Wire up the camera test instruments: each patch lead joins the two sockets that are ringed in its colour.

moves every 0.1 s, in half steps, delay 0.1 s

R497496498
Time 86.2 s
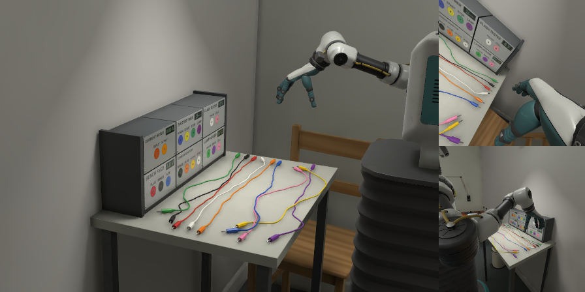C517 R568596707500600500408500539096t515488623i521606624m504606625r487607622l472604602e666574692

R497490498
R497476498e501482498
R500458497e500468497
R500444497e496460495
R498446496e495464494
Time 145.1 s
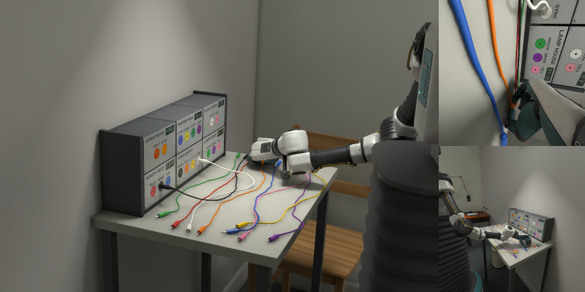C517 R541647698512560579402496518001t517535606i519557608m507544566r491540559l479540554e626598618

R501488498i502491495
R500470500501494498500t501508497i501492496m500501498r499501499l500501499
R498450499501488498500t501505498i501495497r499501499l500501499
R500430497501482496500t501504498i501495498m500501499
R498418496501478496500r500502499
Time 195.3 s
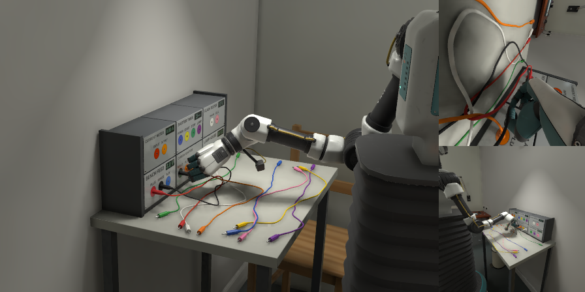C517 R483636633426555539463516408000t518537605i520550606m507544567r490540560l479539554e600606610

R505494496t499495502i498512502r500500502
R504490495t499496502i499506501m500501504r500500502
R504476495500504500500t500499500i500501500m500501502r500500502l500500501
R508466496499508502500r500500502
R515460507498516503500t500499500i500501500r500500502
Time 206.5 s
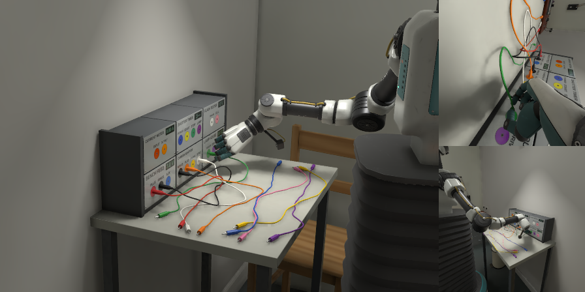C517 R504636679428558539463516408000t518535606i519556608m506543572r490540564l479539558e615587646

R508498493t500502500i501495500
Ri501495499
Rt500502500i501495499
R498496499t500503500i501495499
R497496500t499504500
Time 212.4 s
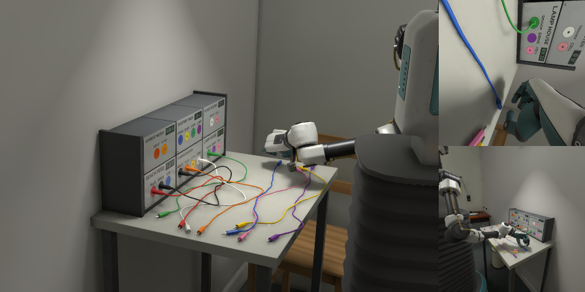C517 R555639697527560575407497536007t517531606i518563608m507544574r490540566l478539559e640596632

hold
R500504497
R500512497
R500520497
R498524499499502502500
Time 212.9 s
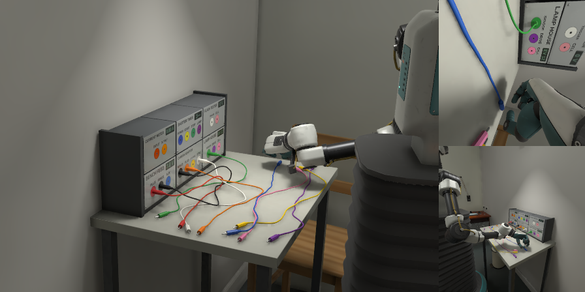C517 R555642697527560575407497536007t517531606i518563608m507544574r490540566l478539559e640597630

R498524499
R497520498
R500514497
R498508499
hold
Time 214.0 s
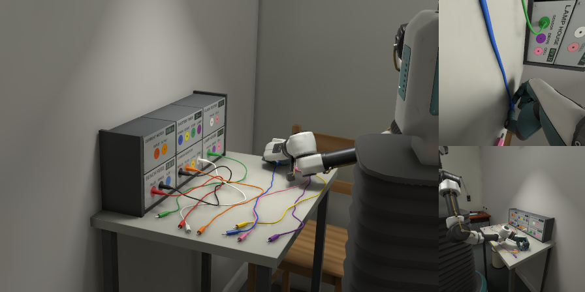C517 R555647697528560575407496537002t517535606i518560608m507544574r490540566l478539559e638599628

Rt501497500i501498499
Rt501500499i501497498m500500499r500500499l501500499
Rt501503497i501495496m500500497r500500497l501500497
Rt501505497
Rt501505498i501495498m500500497r500500497l500500497
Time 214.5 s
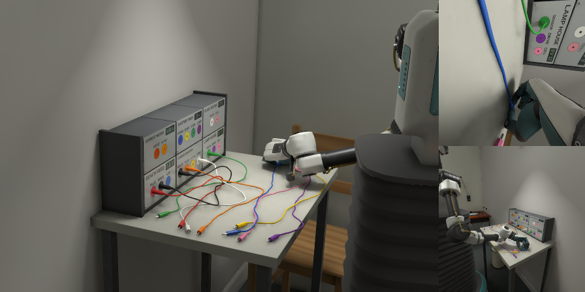C517 R555647697528560575407496537001t518535605i519558607m507544572r490540563l479540557e638599628

Rm500500497r500500497
Rm500500497r500500497l500500498
Ri500494498m500500497r500500497l501501498
hold
Rt501505498m500500497r500501497l500501498
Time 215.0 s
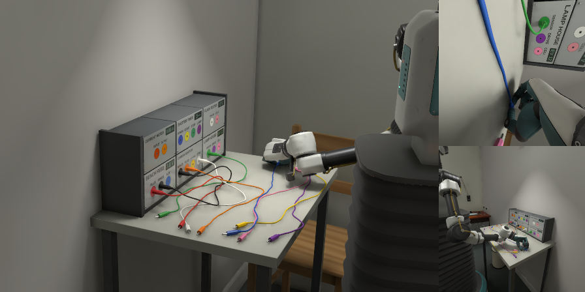C517 R555647697528560575407496537001t517535605i518558608m507544567r491540559l479540553e638599628

hold
Rt501507497i501493496m500500497l500501498
R501496498t501508497i502492496m500501498r499501499l500501499
R501488498500498500500t501509496i502491495m500501498
R501472498500494500500t501508497i502492496r499501499
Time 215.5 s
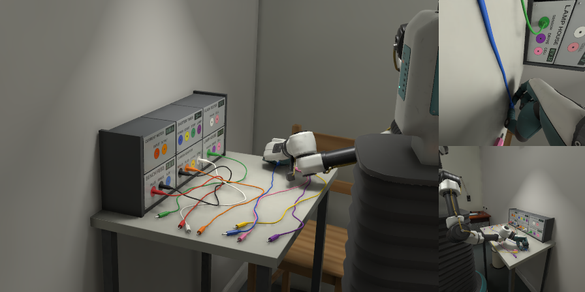C517 R555647697527561575407496537001t518535606i519557608m507545563r490541557l478542551e638599628

R500452500500488500500t500505498i500495497r500501499l500500499
R498432499500480500500t500503499i500495498r500502499
R496418495499474502500r500501500
R485416486499470502500m500500501l500500501
R471422475499470502500t501505498
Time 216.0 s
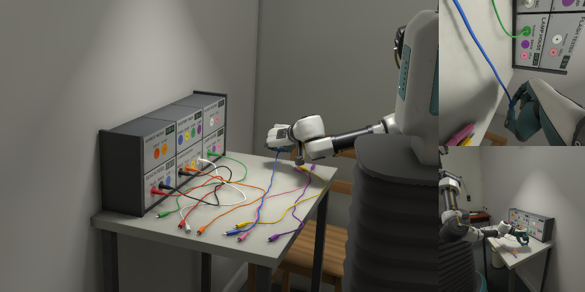C517 R554631697513561578402496520001t517535606i518557608m507545563r490543556l478542551e648583643

R452436460499470502500t501504498i501496498
R436446448497472500500
R428456439497472500500t500504498
R425462434499472502500
R424470431498470503500
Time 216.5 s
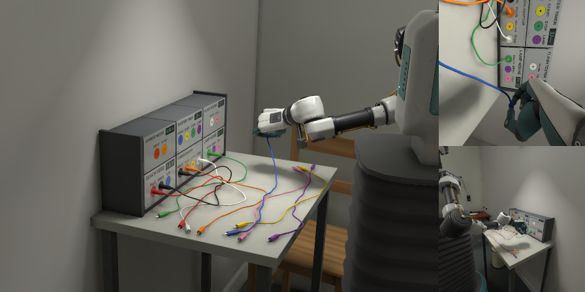C517 R539618684493562578400495495001t518535606i519557608m507545564r490543556l478542551e645582646

R422474427498470503500
R425480427499470502500
R425484424499468502500t501506498i501494497
R428488424499468502500t501507497i501493496m500500499
R428492419499466502500l501500500
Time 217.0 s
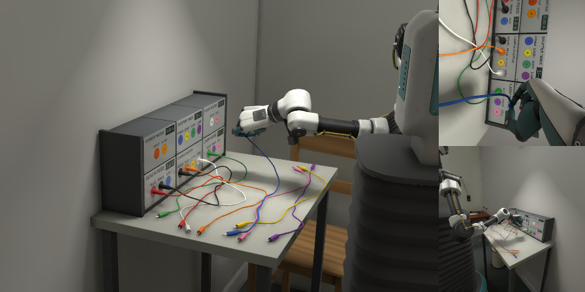C517 R520614666472563572405493470001t518535606i519557608m507545563r490543556l478542551e632599629

R431496419499468502500t501508496i502492495
R431500419496468502500i501493496
R434506419496468502500i501492495
R435510417499466502500t500507496i501493496
R441516416499466502500t501508496i502492496
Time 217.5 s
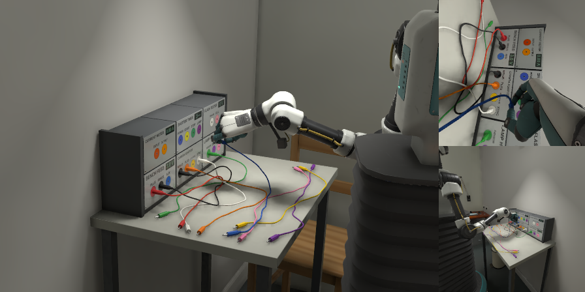C517 R502615645453564561417491445001t518535606i518557608m507545563r490543556l478542551e617608612

R441520416499466502500t501509495i502491495
R444524416496468502500
R447530416496468502500t500510495
R453536418498468503500
R456540423499468502500
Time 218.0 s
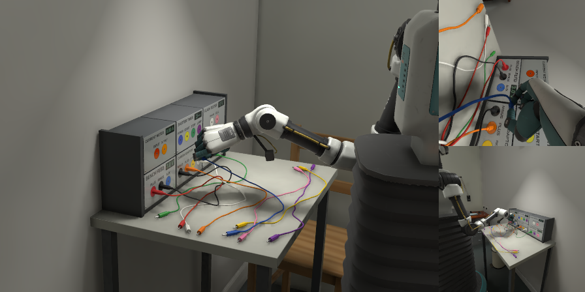C517 R487623624437564544435488425001t517535606i519557608m507545563r490543556l478542551e605610599

R461542439499470502500
R465542457499470502500
R472540478496470502500
R476532494496472502500
R486522502499480502500
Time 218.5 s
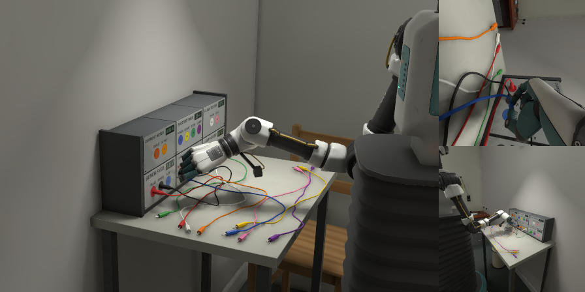C517 R478633614427564526456486411001t517535606i519557608m507545563r490543556l478542551e598608601

R492514504500486500500t501508496l500500499
Rt501505498i501494497r500501499
Rt501504498i500495497r500500499
Rl500500501
Rm500500501r500500501
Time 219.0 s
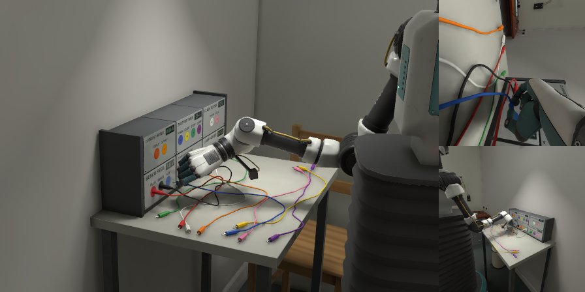C517 R477635615426564521462486409001t518535606i518557608m507545563r490543556l478542551e596607604

hold
hold
hold
R502498497
hold
R502496497
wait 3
R497498500500498503500
R492498504500494503500
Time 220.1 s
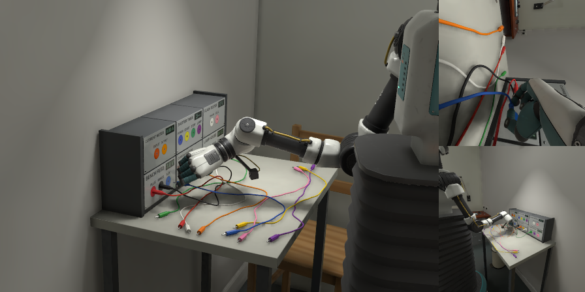C517 R477635615426564521462486409001t518535606i518557608m507545564r490543557l478542552e596607604

R488498506500494503500
R485496506502494501500
R488496503502496501500
R489496501
R492498501
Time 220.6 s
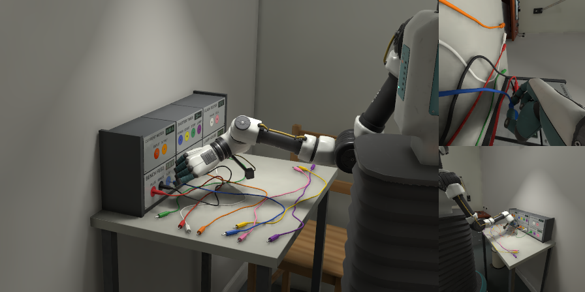C517 R474636616424562518466486407001t518535606i518557608m507545564r490543557l478542552e592605606

R494496501
hold
hold
hold
R497496500t500507497i501494497
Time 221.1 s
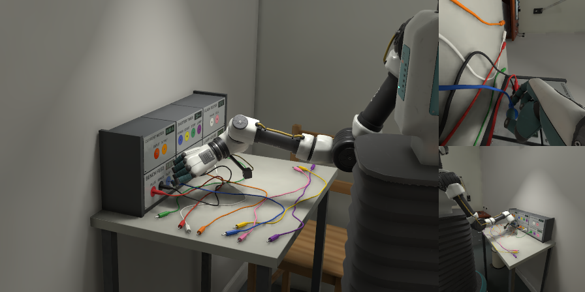C517 R473635616424562518466486407001t518535606i518557608m507545564r490543557l478542552e592604607

R493496502t500509496i502492496
R490494503t500511495i502490495r500500499
R490494503t500512494i502489494m500500499l501500499
Rt501513493i502488493
Rt501515492i503486492
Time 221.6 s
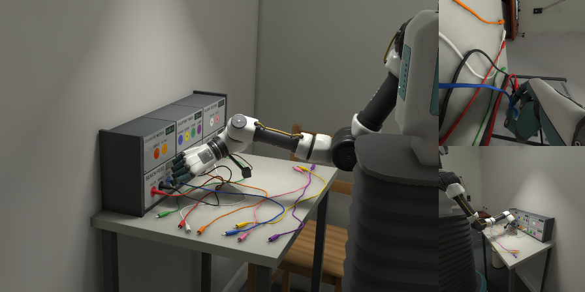C517 R472635617424562518466486407001t518535606i518557608m507545563r490543556l478542551e590604607

hold
hold
R497498500
R498498499t500508496i501492496
R501498498t500500499i500499500
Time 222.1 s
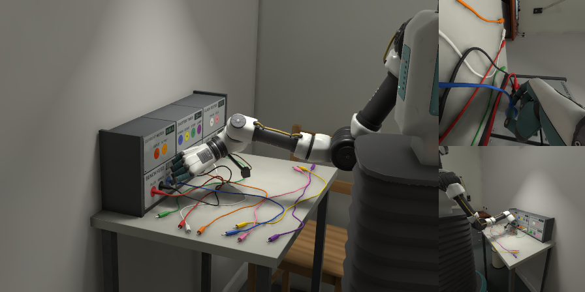C517 R472635617424562518466486407001t518535606i518557608m507545563r490543556l478542551e590604607

R505498496t500498500i500502500
R509498495t500496501i499503500
R517498488t500497500i500503500
R529500482t500499500i500503500m500500501r500500501l500500501
R530502480t500505500i501494500m499499512r500497510l500497509
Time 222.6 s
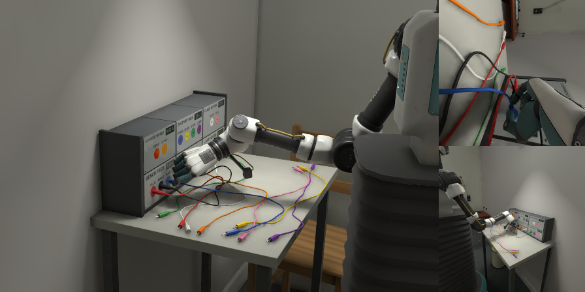C517 R475636615424562518466486407006t518531606i518561608m507545563r490543556l478542551e594605606

R524500486i501494499
R513498490i501494499
Rt500502500i501495500m500500502
Rt500502500i500495500
R498498499t500502500i500495499l501500500
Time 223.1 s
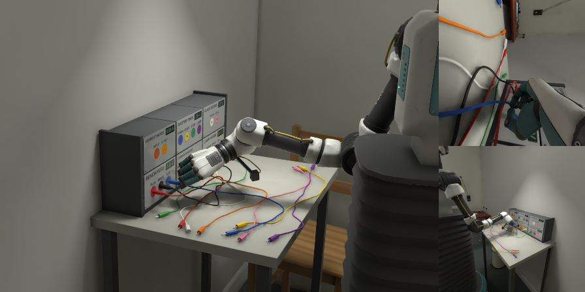C517 R478636614424562518466486407000t518536607i519552608m506544574r490540566l478539560e597607605

Rt500503499i501495498
R494496501t500505499
R492494501t500503498i500497498
R488494503t500507496i500493496m500500498r500501498l500500498
R484494505t501512493i502489493m500500497r500500497l500500497
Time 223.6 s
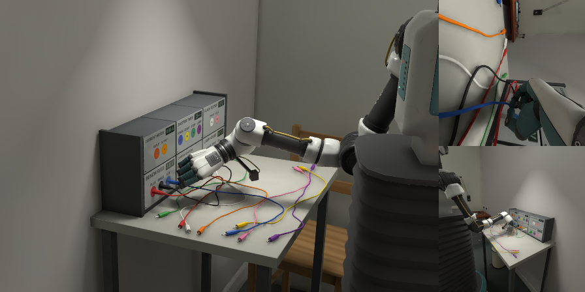C517 R478636614424562518466486407000t518537606i519551607m506543574r490540565l479539559e596606605

R479496507t501513493i502489493m500500497r500500497l501500497
R478494508m500500497r500500497l501501497
R475494509m500500497r500500497
R475492509m500500497r500500497l500500498
Rm500500497r500500497l500500498
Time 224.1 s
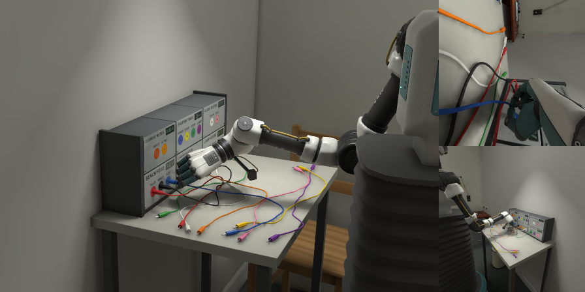C517 R476636615424563518466486407000t519538605i520550606m506544568r490540560l479540555e593605606

Rm500500497l500500498
Rt500512495m500500497r500501498l500501498
Rm500500497r500501498
R485494506
R493496502t500508497i501495497m500500501r500500501l500500501
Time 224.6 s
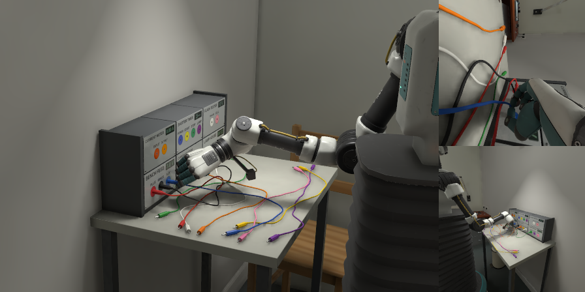C517 R476636615424563518466486407000t519538605i520550606m506544564r491541557l479541552e593605606

R501496498t499500499i499504500m500500506l500499504
R505498496t498495501i497510501r499500505l500499507
R505498496t498494501i496511501m500500506r500499505
R505494496t499494502i497508502m500500506
R505486496t500498501i499503501m500499503r500500502
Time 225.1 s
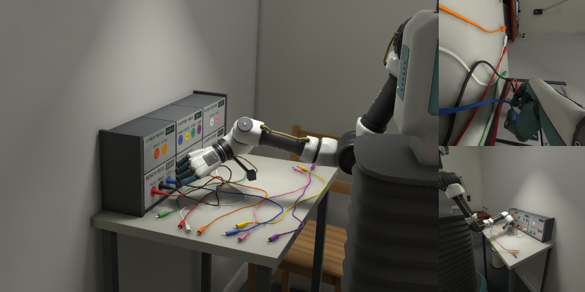C517 R476636615424562518466486407005t517532606i518562608m506543572r490540563l478539559e595606606

R510474500500504500500m500500502r500500502
R516464505500510500500t500499500r500500502
R529460512501518498500r500500502
R540462521501524498500
R552470530501530498500
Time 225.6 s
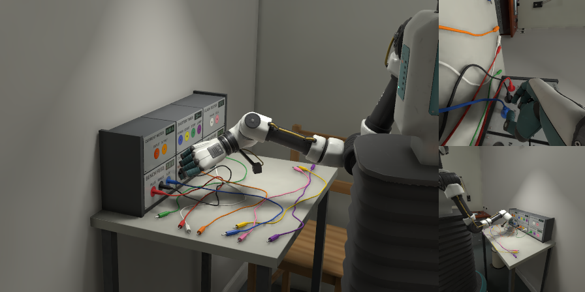C517 R482629617427563526456486411007t517531607i518563608m506543574r490540566l478540559e601608605

R562482541501534498500
R569492548501538498500
R572498551502538497500
R572504551502538497500
R569508551501538498500
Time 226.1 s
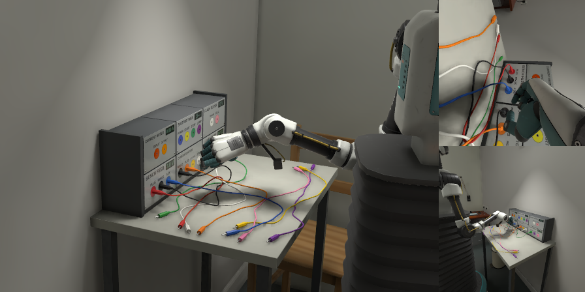C517 R499627630440564547431488428007t517531607i518563608m506543574r490540566l478540559e618610605

R571512552501538498500
R569514551502538497500
R563518546502536497500
R553518539501530498500
R538514529501522498500
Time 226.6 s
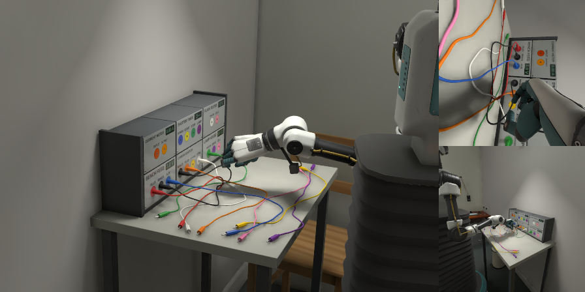C517 R515631643457565563413490452007t517531607i518563608m506543574r490540566l478540559e632610606

R525508520501516498500
R511504509
hold
hold
hold
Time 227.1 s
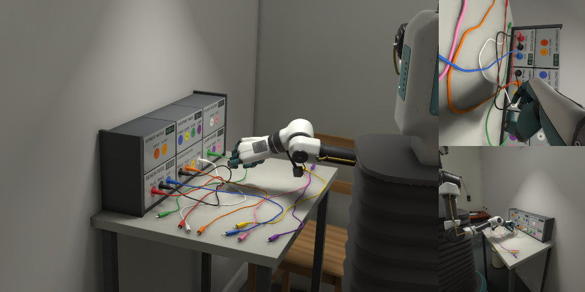C517 R519633646462565566410490458007t517531607i518563608m506543574r490540566l478540559e634609606

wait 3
R498498499
hold
hold
B498498500
B493493500
B486485500
B480478500
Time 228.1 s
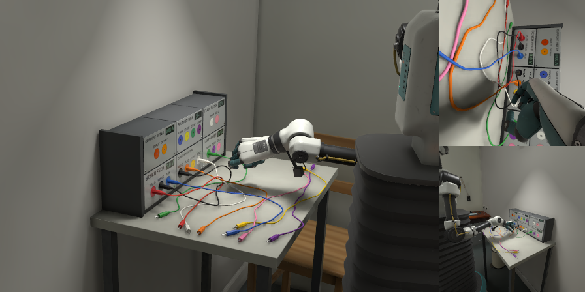C517 R521633648463565567410491458007t517531607i518563608m506543574r490540566l478540559e637609609

B476474501
B474472501
B476474500
B480479500
B487486500
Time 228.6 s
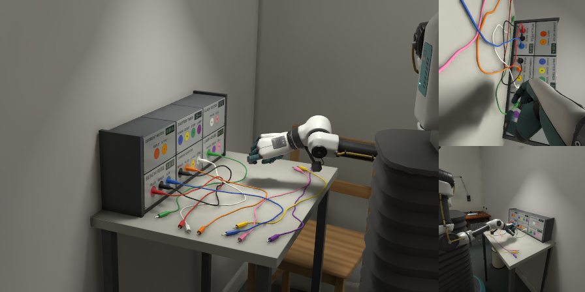C517 R536633660462565566410490458007t517531607i518563608m506543574r490540566l478540559e651609619

B494494500
hold
hold
hold
hold
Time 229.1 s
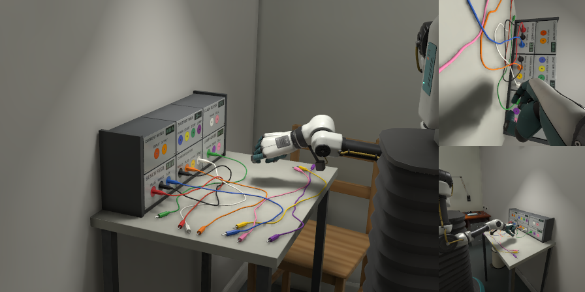C517 R537633660462565566410491458007t517531607i518563608m506543574r490540566l478540559e652609620

hold
hold
hold
hold
hold
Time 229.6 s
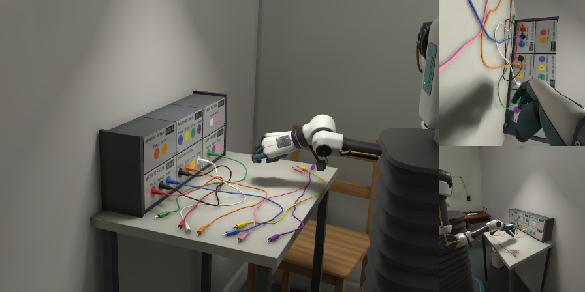C517 R537633661462565566410490458007t517531607i518563608m506543574r490540566l478540559e653609620

hold
R509496505500504500500
R519494512500510500500
R536492523501518498500
R551490532501524498500
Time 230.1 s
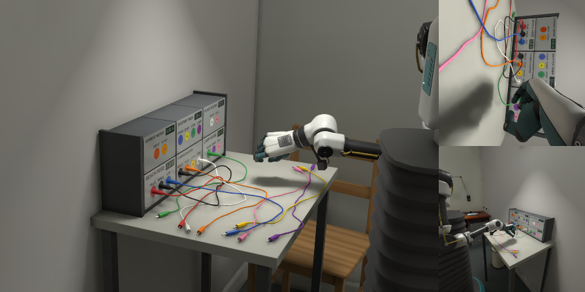C517 R541632663467565569407491463007t517531607i518563608m506543574r490540566l478540559e655608622

R565490543500532497500
R573492549500536497500
R576494552501538496500
R578500550502538497500
R578502550502540497500
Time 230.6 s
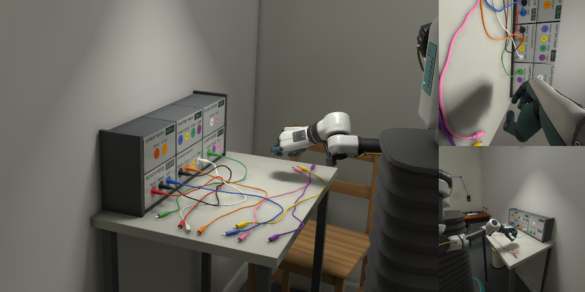C517 R560631676489565575401493492007t517531607i518563608m506543574r490540566l478540559e667601632

R578508550501540496500
R573512549501540496500
R570518547501538496500
R555524537502534497500
R542526527502528497500
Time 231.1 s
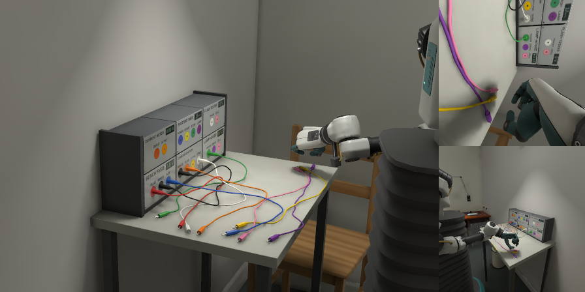C517 R579635688515565575403496523007t517531607i518563608m506543574r490540566l478540559e673594640

R523524513501522498500
R509518505500514497500
R500510500
hold
hold
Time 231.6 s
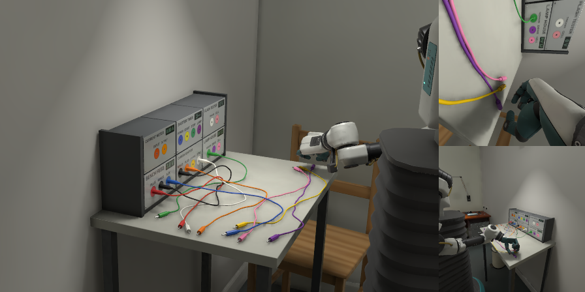C517 R583640690524564573406497534007t517531607i518563608m506543574r490540566l478540559e672597637

hold
R498504499
R498512499
R497520498
R497524498
R498526499502500501500
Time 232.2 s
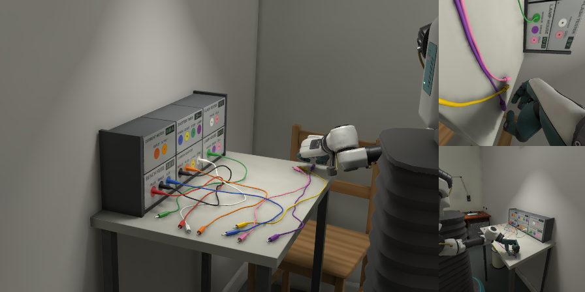C517 R583643690524564573406497534007t517531607i518563608m506543574r490540566l478540559e671598634

R498520499
R498514499
R497508498
hold
R498500499t501500500
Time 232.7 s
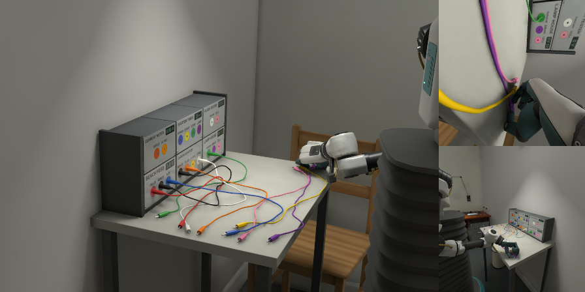C517 R582647690524564573406496534007t516531606i518563608m506543574r490540566l478540559e670600632

Rt502505500i501495500
hold
Rt501504500i501495500
Ri501494500
Rt501498500i500498499
Rt501501498i501497497m500500498r500500499l501500499
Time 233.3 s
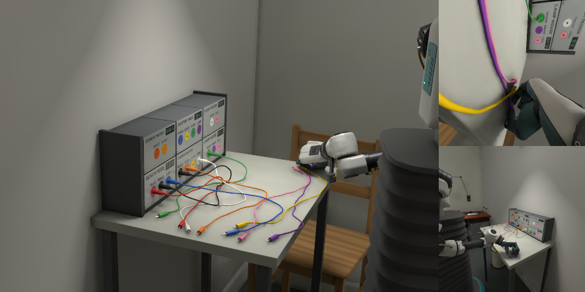C517 R582647690523564573406496534001t517534607i519558609m506543574r490540566l478540559e670600633

R501502498t501504497i501495496m500500497r500500497l501500497
Rm500500497
Rt501505498i501494498m500500497r500500497l500500498
Rm500500497r500500497l500500498
Rt501505498m500500497r500500497l500500498
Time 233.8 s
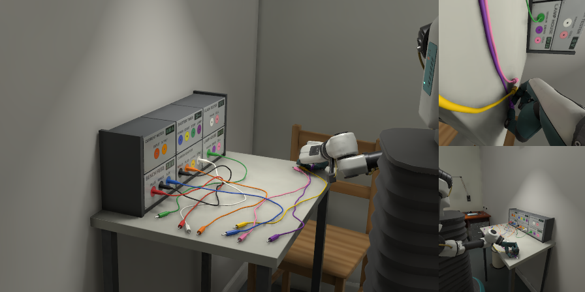C517 R582647690523564573406496534001t517535605i519557607m506543570r490540562l479540556e670600633

Rt501506498m500500497r500500497l500501498
hold
Rm500500497r500501497l500501498
R501500498t501508496i501491496m500500497l500501498
R500496500498498499500t501509496l500501498
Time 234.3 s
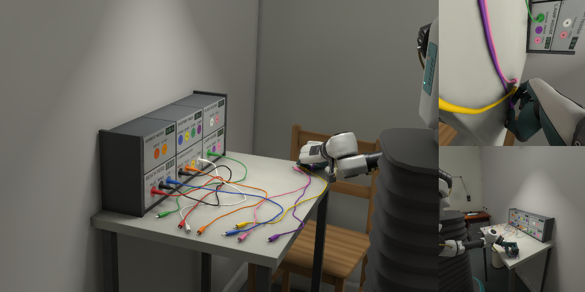C517 R582647690523564573406496534001t517535606i519557608m506543565r491541558l478541552e670600633

R498484499500496497500i501490495m500501498r499501499
R497470498501490498500t501508496i501492495
R488454499501484498500t501505497i501495497m500501499r499501499l500500499
R477442500501476498500t501504498i501496498r500502499
R456436501501470498500
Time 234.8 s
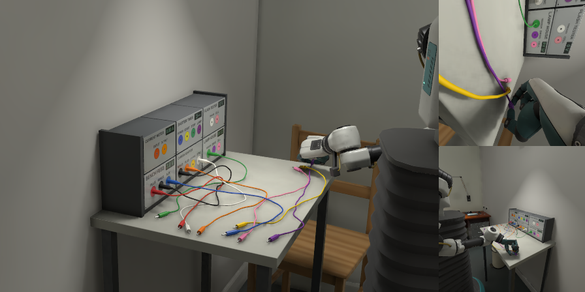C517 R580639690516564575403497523001t518534606i518557608m506545563r490542556l478542551e673594640

R436438504501466498500m500500501r500501500
R419440506500464500500l501500501
R412444505501462498500
R412452503501462498500t500505498i501495498
R410458501501460498500t500506497i501494497
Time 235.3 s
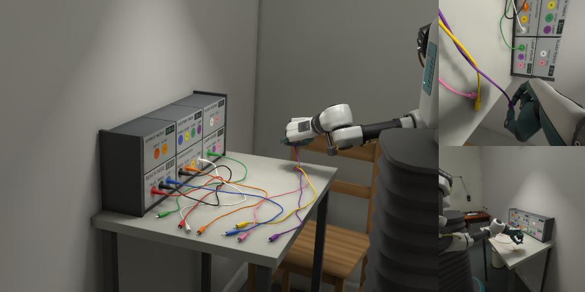C517 R561626692493563577400498493001t518534606i519557608m506545564r490543556l479542551e667588652

R412466500501460498500t500507497m500500499
R414472499501460498500t501508496i501493495
R417480499500460497500t501509496i501492495
R420484499500458497500t501510495i502491494l500500499
R424492497501458498500i502491495
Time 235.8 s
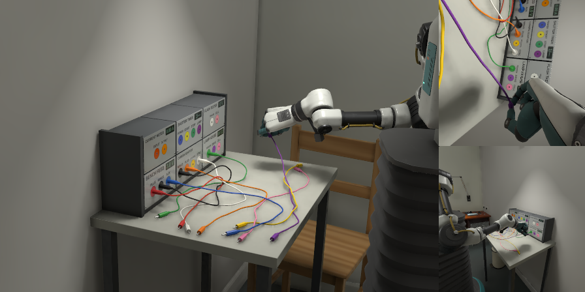C517 R539620692469563571409501460001t517535606i518557608m506545563r490543556l478542551e654589656

R428498495501458498500
R432506493500460500500
R433512491500458500500
R437522489500458497500
R442528490501458496500
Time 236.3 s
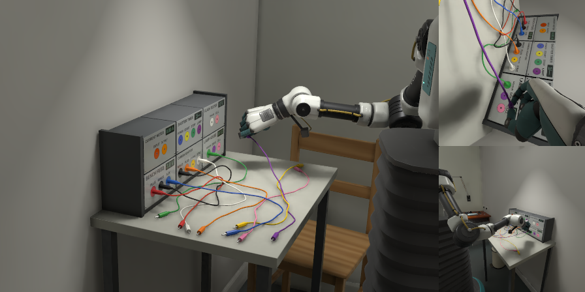C517 R521623690447563556428502431001t517535606i519557608m506545563r490543556l478542551e638591656

R447536490501460498500
R455540493501460498500
R464540497501464498500
R472534501500468500500
R480528502500474500500t501508496i501492495
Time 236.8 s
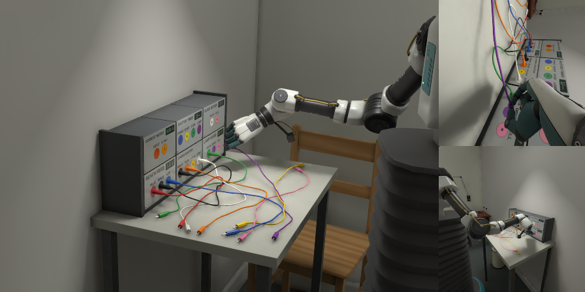C517 R510633689433564538453503412001t517535606i519557608m506545563r490543556l478542551e621590654

R487516500500482500500t501509496i501491495
R494508498501490498500t501508496i501492495
Rt501505498i501495497r500500499
R501496498500498500500t501504498
Rr499500500l500500501
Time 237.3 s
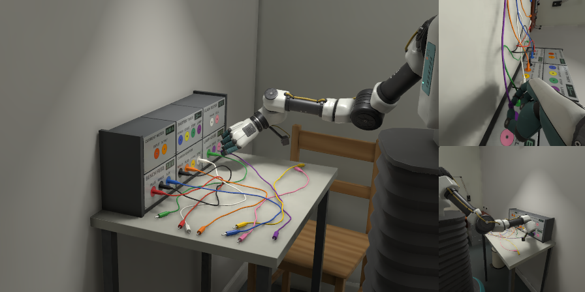C517 R508636689430564531461503408001t518534606i518557608m506545563r490543556l478542550e614587654

Rt500504498m500500501r500500501
Ri501496498
hold
R497494500501498498500
R493494502501494498500
